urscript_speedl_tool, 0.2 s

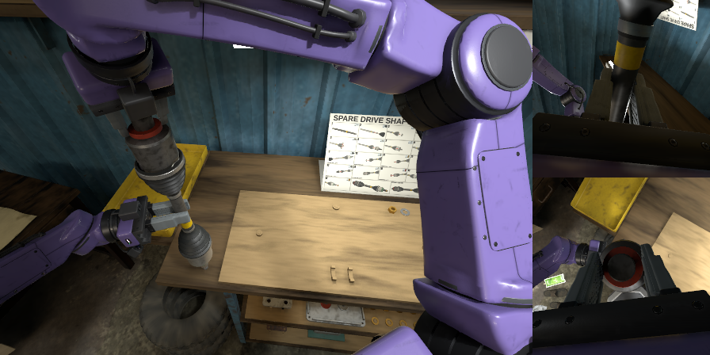R -191 193 320, -29 85 45, 83 -1 56, 48. L -184 425 320, 97 -1 25, -25 -1 97, 25. Base. Head -23 45. Camera 714, 0 71 71, 100 0 0

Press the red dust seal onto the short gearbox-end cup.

speedl(in_tool([-0.013, -0.001, 0.022, 0.00, 0.00, 0.00]), a=5) # right
rq_move(148) # right
speedl(in_tool([0.000, 0.000, 0.000, 0.00, 0.00, 0.00]), a=5) # left
rq_move(216) # left
set_base([0.000, 0.000, 0.00])
set_head([0.00, 0.00])
